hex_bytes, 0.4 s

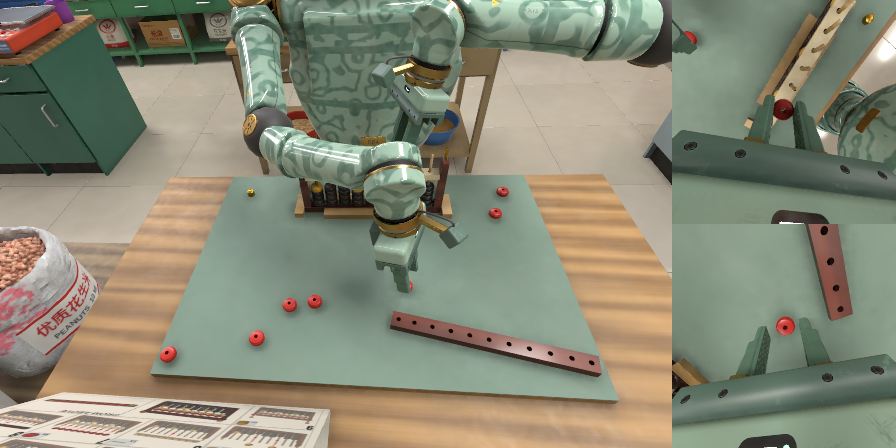R 82 509 355, 15 99 -7, -41 0 -91, 36. L 88 390 553, -25 97 -7, -27 0 96, 24. Base. Camera 563, -6 73 69, 100 8 0

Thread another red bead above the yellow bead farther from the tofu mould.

7D48089028017FE80EAB87908029A1800800800FFF800800800
